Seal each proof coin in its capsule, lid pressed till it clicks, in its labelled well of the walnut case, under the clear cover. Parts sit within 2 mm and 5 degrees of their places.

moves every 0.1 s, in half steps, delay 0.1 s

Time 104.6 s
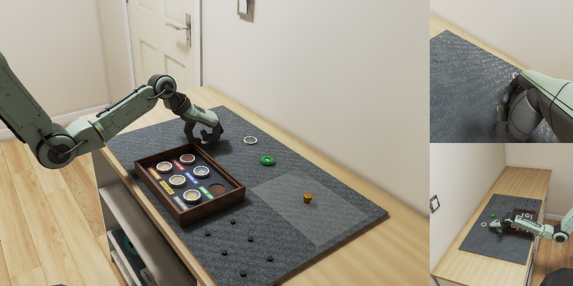C531 R491666520504600501598496521007t522537628i524575630m508553590r486548579e394630457

Ri500495500
R500504500500498500500t500502500
Ri500495500
Rt500503500i500495500
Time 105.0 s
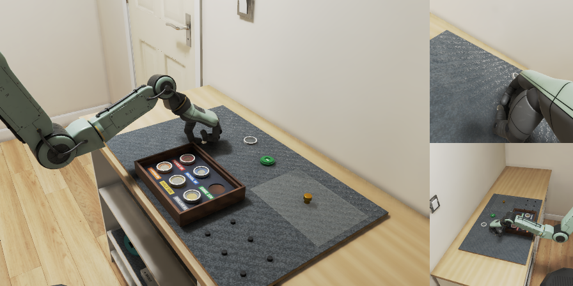C531 R491666520504600501597496522003t522539629i524570631m508553590r486548579e394631457

Rt500500499i500499499m500500499
Rt501503498i501497498m500500497r500500498
Rt501505497i501495497m500500496r500500496
Rm500500496
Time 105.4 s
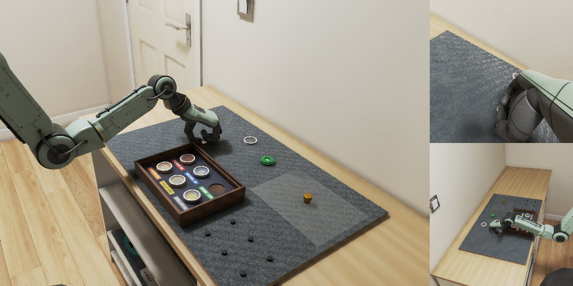C531 R491666520504600501597496522003t522539628i524570630m508553587r486548577e394631457

R500496498t501506498i501494498m500500496r500500496
R505488494m500500496r500500497
R524482487t500505498i501495498m500500496r500501497
R543482475t500503499i500497498m500500496r500501497
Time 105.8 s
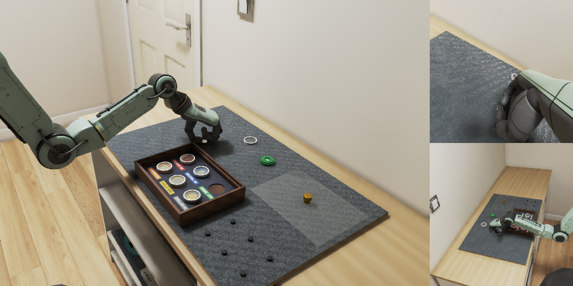C531 R494664519504600501597496522003t522539628i525570631m508553582r486549573e396630457

R562482465
R575484456r500501498
R582488453
R582490453t500504498i501496498
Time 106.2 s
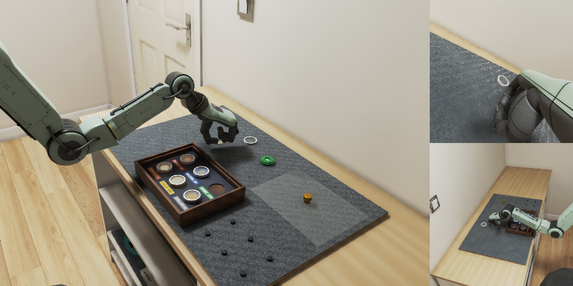C531 R510661509504600501597496522003t522539629i524570631m508553579r486550570e406626457

R582492451t500505498m500501498r500501499
R582494451i501495498r500501498
R582494453t501506497m500501498
R580496455i501494497
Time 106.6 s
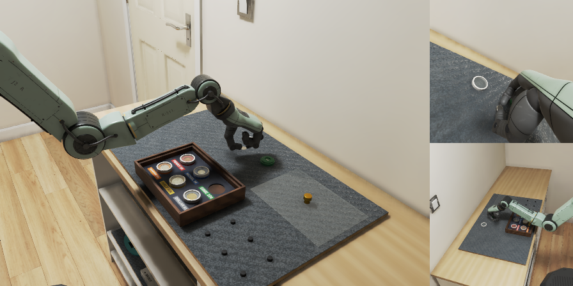C531 R528659499503600501597497522004t522539629i524570631m508554577r486551568e419620456

R567498459t501507498m500500499
R554500468i501493497r500501499
R535502480
R519502488
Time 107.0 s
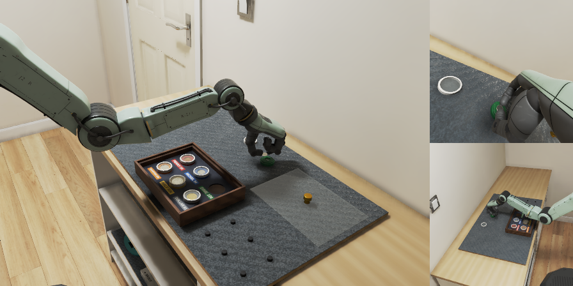C531 R540659491503600501597497522003t523539629i524569631m508554576r486552567e428614455

R508502497t500506497i501494497m500500499
Rt500504498i501496498
Ri501497498m500500502r500499502
Rm500499503r500498503
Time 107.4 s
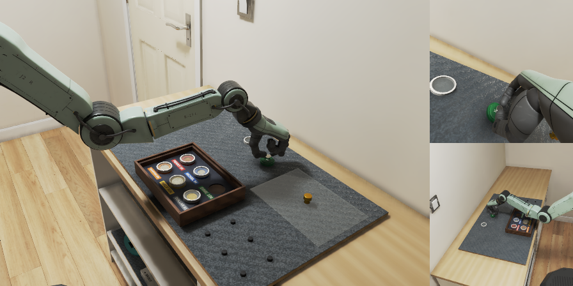C531 R542660491504600501597496522003t522539629i524569631m508554576r486552568e429613454

Rm500499504
R500508500r500499502
R498514500
R498512500
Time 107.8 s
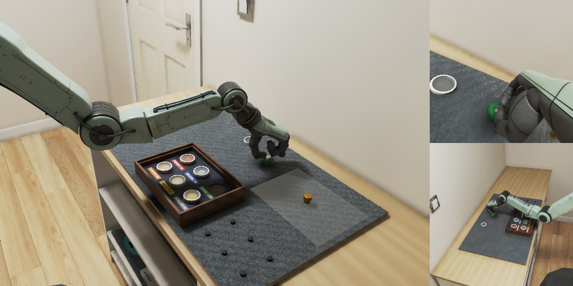C531 R541661491504600501597496522003t522539629i525570631m508553580r486550571e429614454

R500508500t500503499i500497499
Rt500501500i500499500
R500498500t500499500i500501500
hold
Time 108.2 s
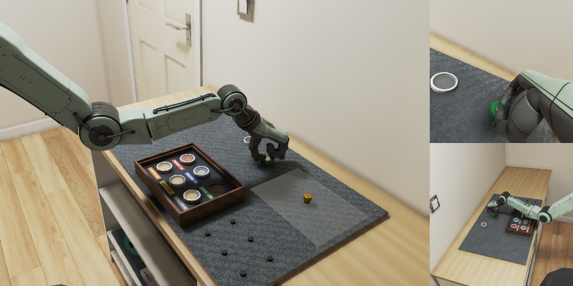C531 R541662491504600501597496522003t522539629i524570631m508553580r486550571e429614454

Rt500498500i500502500
Rt500496500i499505500m500500504r500499503
Rt500498499i499505499m500500507r500499506
Rt500500499m500500507r500499506
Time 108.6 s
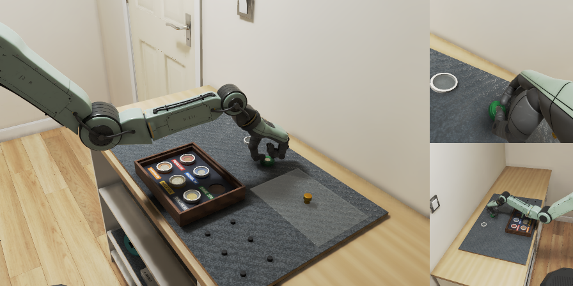C531 R541662491504600501597496522008t522536629i524574631m508552584r486549574e429614454

Rm500500503r500499505
Rm500500503
R498494504r500500502
R497488510
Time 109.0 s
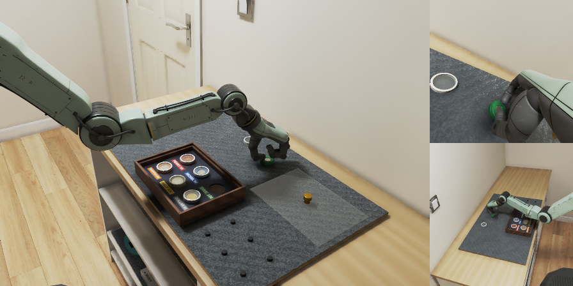C531 R541662491504600501597496522008t522537628i524576630m508552589r486548579e428614454

R491484525500500502500
R485484543t500498500i500502500
R479488562500500502500t500494500i499506500
R473492575t500491500i499509500
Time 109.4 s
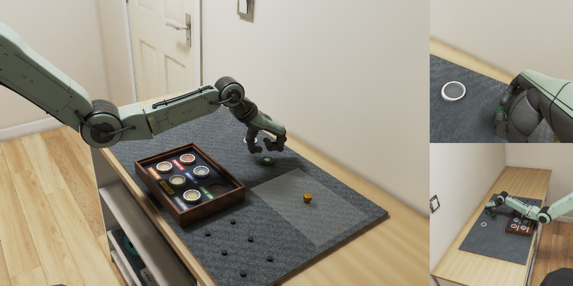C531 R538659500503600501598497522011t522535628i523578630m508552589r486548580e428613459

R471496579498500502500t500489500i499510500
R473498577i499507500
R476500568500500502500
R482502552
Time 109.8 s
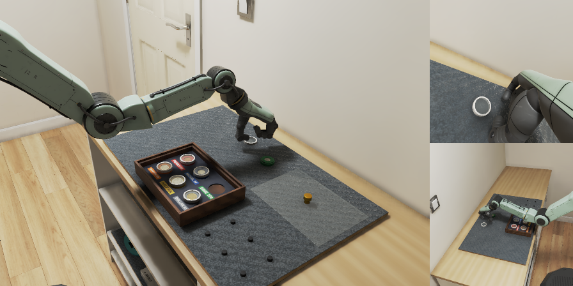C531 R532658517502600500598498522027t522524628i522588630m508552589r486548580e427611467

R488506533500500502500i500501500
R494506519
R497504508502500502500
hold
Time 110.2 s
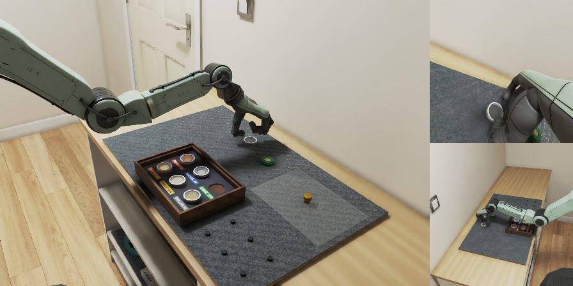C531 R530659522500600500598500522028t522524628i522589630m508552589r486548580e427610469

hold
R500510500
R500520500
R500524500
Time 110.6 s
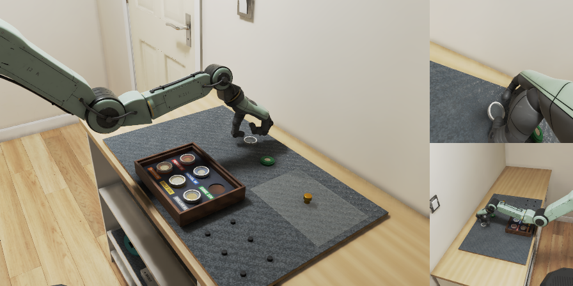C531 R530661522500600500598500522028t522524628i522589630m508552589r486548580e427610469

R500520500t500501500i500498500
R500512500t500505500i500495500
R500506500
Ri501495500
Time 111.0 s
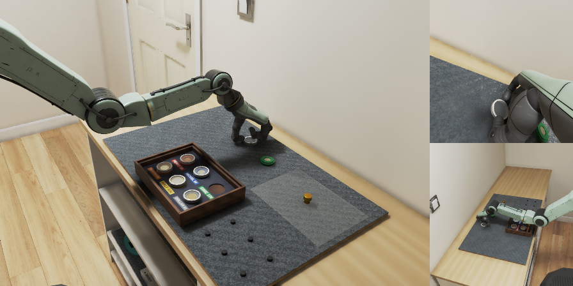C531 R530665522500600500598500522022t522527628i522585630m508552589r486548580e427610469

Rt500498500i500499500
Rt500501500i500498499m500500499r500500499
Rt501504499i501496498m500500496r500500496
Rt500503499
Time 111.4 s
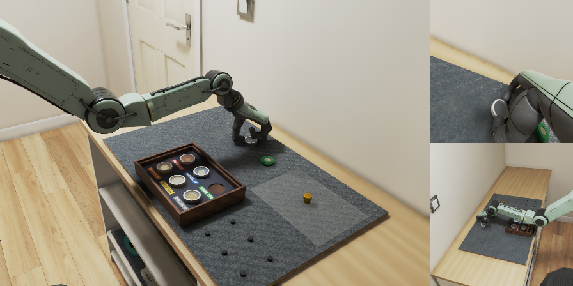C531 R530665522500600500598500522023t522527629i523584630m508552588r486549578e427610469

Rt501505499i501495499m500500496r500500496
Ri500494499m500500496r500500497
Rt500506498i500493498m500500496r500500497
R500500500m500500496r500501497
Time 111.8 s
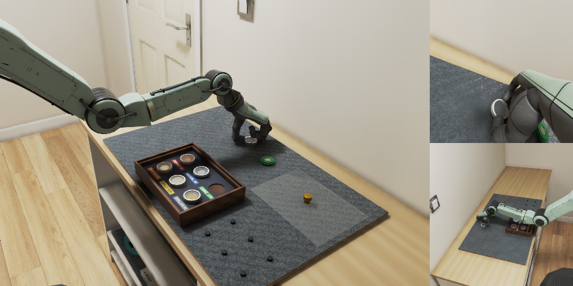C531 R530664522500600500598500522022t522527629i522584631m508553582r486549573e427610469

R500494498t500505498i501494498m500500496r500501497
R500484496r500501497
R506476481i501495498m500501497r500501497
R512474461
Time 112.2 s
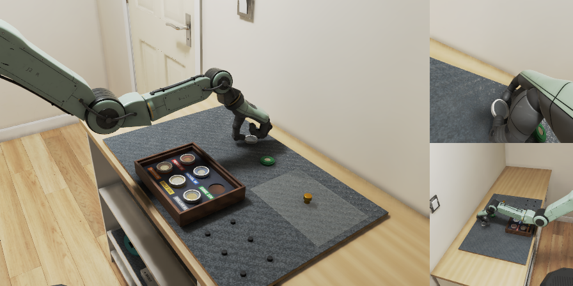C531 R531661520500600500598500522022t522527629i523584631m508553578r486550569e427611468

R521480440t500504499r500502498
R527486425r500501499
R527490419
R527494421
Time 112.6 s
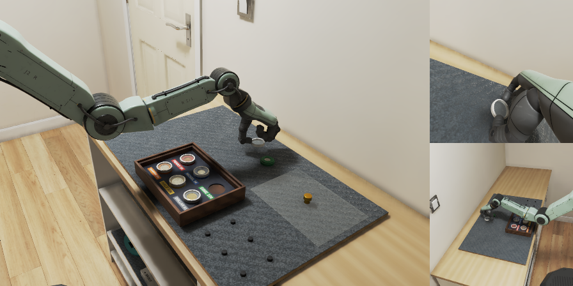C531 R536658505500600501598500522023t522527629i523584631m508554577r486551568e429612461

R524498432
R518500446r500500501
R512502463m500500501
R506504479
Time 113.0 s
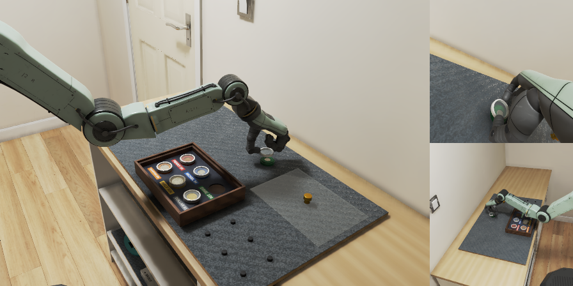C531 R540658492500600501598500522023t522527629i523584630m508554577r486551568e430612455

hold
hold
R500500500
hold
R500502500t501505498i501494498r500499501
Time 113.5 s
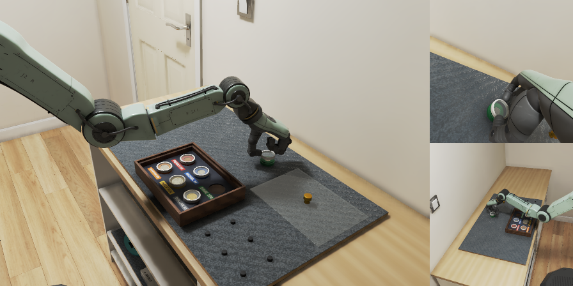C531 R541658491500600500598500522023t522527629i523584630m508554578r486551569e430612455

R502508500t500509497i501491497m500500501
R502516500t501512496i502488496m501500500
R502516500i502487496m500500499r500501499
R500514500t501513496m500500498r500501498
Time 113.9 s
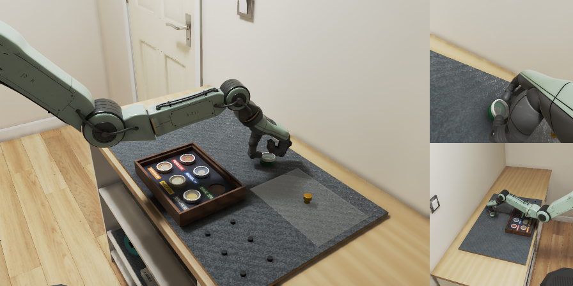C531 R541661491500600500598500522023t522527629i523584631m508554578r486551569e431612455

R500512500i502487495
R500514500
R498520500
R498526500
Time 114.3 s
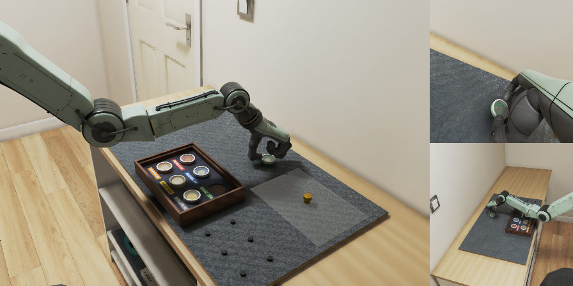C531 R541662491501600501598499522023t522527629i523584631m508554576r486551568e431612455

R500530500
R500534500
R498532500498500502500
R498528500
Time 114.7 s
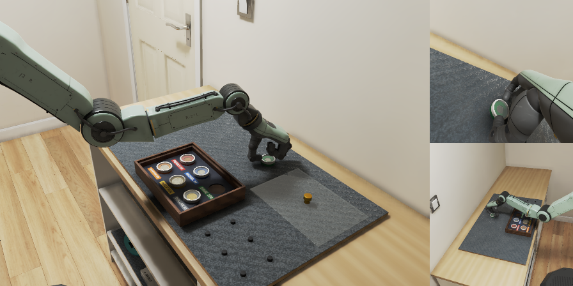C531 R541663491502600500598498522023t522527629i523584630m508554576r486551568e431612455

R498520500
R498510500
R498500500
R498488500
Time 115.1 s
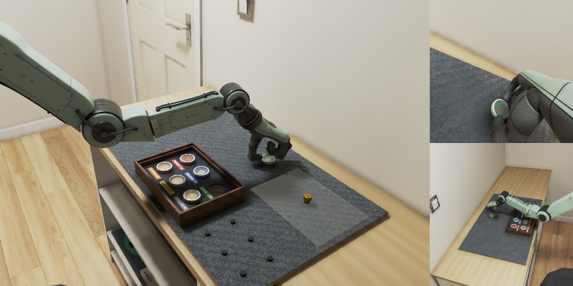C531 R541662491501600500598499522023t522527629i523584630m508554576r486551568e430612455

R498478500
R498476500
R500486500
R500496500
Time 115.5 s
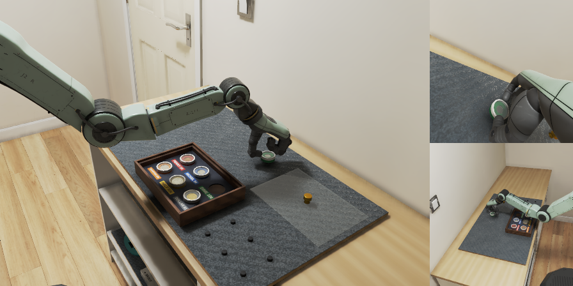C531 R541659491501600500598500522023t522527630i523584631m508554576r486551568e431612455

hold
hold
R496492496500502500500t501511496i501490496
R489484489500504500500t501509497i501491497
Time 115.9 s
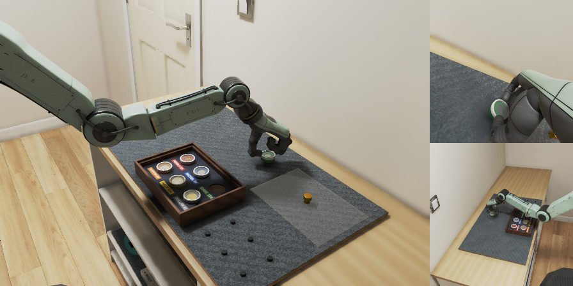C531 R541658491500600500598500521023t522527630i523584631m508554576r486551568e430612455

R476478477500508500500t501508497i501493497
R464472464500512500500t500507498i501493498
R449470450500516502500t500506498i501494498
R439468439500522502500
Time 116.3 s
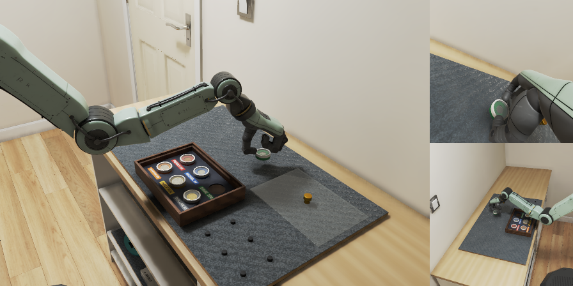C531 R533652483501600500599499512023t522527630i523584631m508554576r486551568e424618452

R433470432500524502500t500505498i501495498
R432474430500524502500
R432480430500524502500
R432486430498524502500
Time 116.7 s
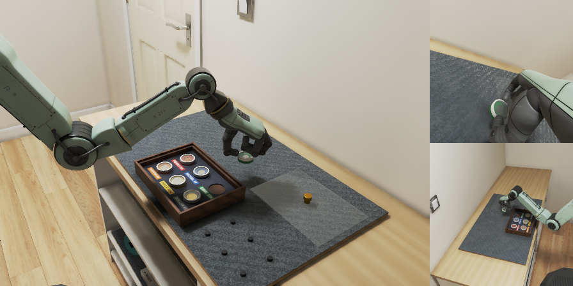C531 R518646468501600501600499494023t522527629i523584631m508554576r486551568e411626446

R429498432498524504500
R433510434500522504500r500500501
R448524446500518502500
R462536461498514502500t500504498m500500501
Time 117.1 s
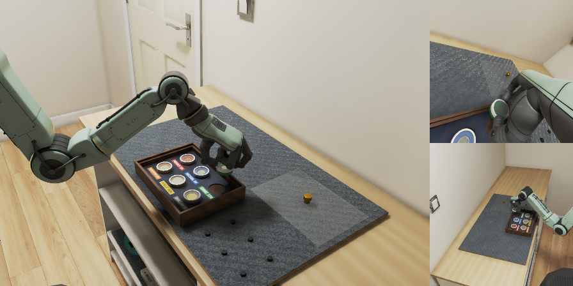C531 R504647454501600501597499477023t522527629i523584631m508554576r486551568e399631442

R480534480
R493524493
R498512498
hold
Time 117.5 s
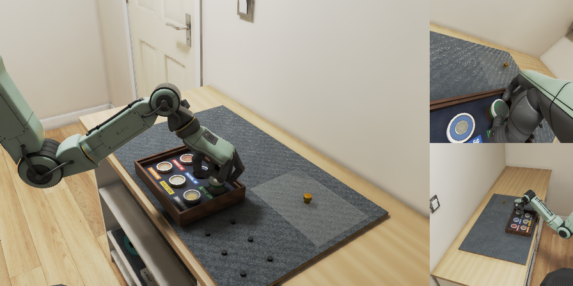C531 R501653451500600500597500474023t522527629i523584631m508554577r486551569e394633441

hold
R500512502
R500522502
R500522500
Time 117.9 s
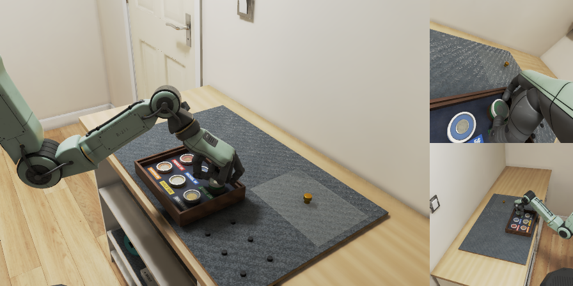C531 R501655451500600500597500474023t522527629i523584631m508554577r486551569e393633441

R500516500
R500510500
R500506500
R500504500
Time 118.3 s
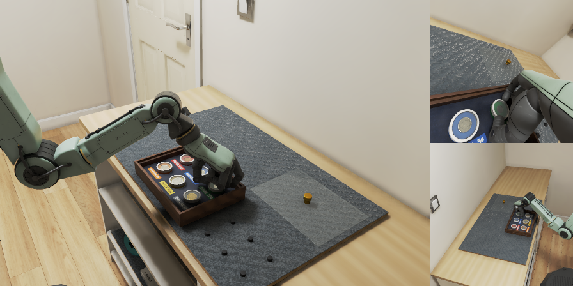C531 R501658451500600500597500474023t522527629i523584631m508554577r486551569e392633440

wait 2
Rt500502499i500497499
R500500500t501500500i500499500
Rt500499500i500501500
hold
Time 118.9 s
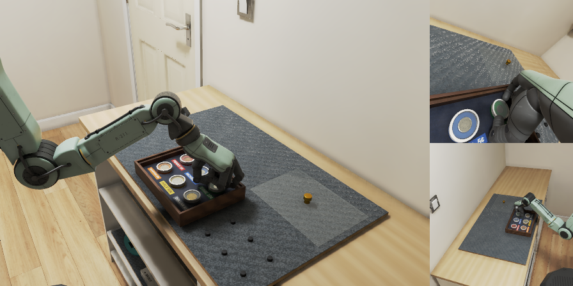C531 R501658451500600500597500474023t522527629i523584630m508554577r486551569e392633440

Rt499498500i500502500
hold
R500498500t500499500i500502500m500499504r500499504
R500490500m500500507r500498507
R504480498m500500507r500498508
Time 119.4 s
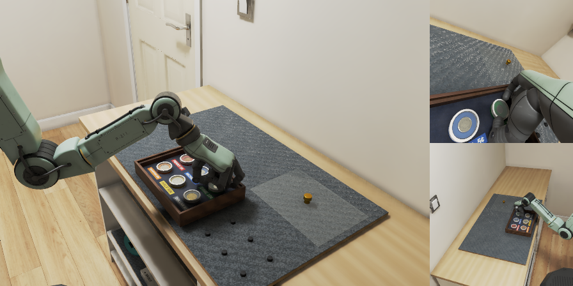C531 R501658451500600500597500474026t522525629i523587630m508553579r486551571e393633440

R523470497t500501500m500500507r500499506
R547466495t501502499i500498500m500499506r500499505
R573474492t500506499i500495500
R592484488
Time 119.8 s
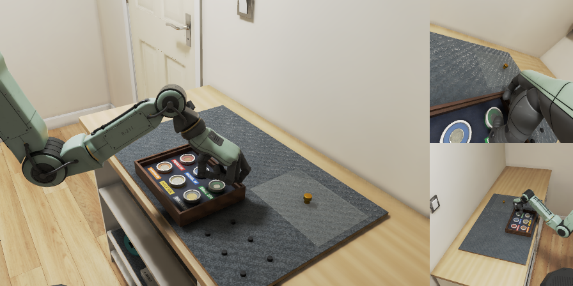C531 R509651450500600500597500474024t522526629i523586630m508552589r486549579e404630441

R600492485500502500500t500504500i500496500
R600498485
R600502485500500498500t500499500i500499500
R600506487i500498499m500500499r500500499
